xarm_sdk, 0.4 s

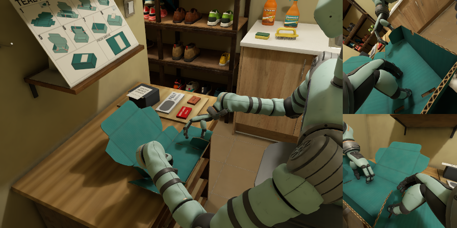R 447 -114 56, 0 64 -77, 99 13 11, 43, tips 12 10 105, 18 65 105, 3 65 105. L 476 71 15, 0 0 -100, -16 99 0, 40, tips 13 -13 105, 18 -66 105, 4 -65 105. Base. Camera 118 688 767, 39 -73 -56, -90 -44 -4
right.set_servo_cartesian([447.2, -113.6, 56.3, 171.9, -39.1, 102.6])
right.set_gripper_position(453)
right.move_thumb(11.5, 9.7, 104.7)
right.move_index(17.5, 65.2, 104.9)
right.move_middle(3.4, 65.3, 105.4)
left.set_servo_cartesian([475.8, 71.2, 15.0, 179.8, 0.2, -170.9])
left.set_gripper_position(424)
left.move_thumb(13.2, -12.8, 104.8)
left.move_index(17.8, -66.4, 105.1)
left.move_middle(3.6, -64.9, 105.1)
base.move(0.0, 0.0, 0.0)

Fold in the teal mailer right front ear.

right.set_servo_cartesian([432.5, -75.7, 43.3, 171.8, -39.1, 102.4])
right.set_gripper_position(434)
right.move_thumb(13.5, 11.7, 104.6)
right.move_index(17.6, 65.5, 105.0)
right.move_middle(3.5, 65.3, 105.7)
left.set_servo_cartesian([475.2, 72.8, 6.3, 180.0, 0.0, -170.8])
left.set_gripper_position(454)
left.move_thumb(14.4, -11.4, 105.3)
left.move_index(17.7, -68.9, 105.3)
left.move_middle(4.0, -65.3, 105.9)
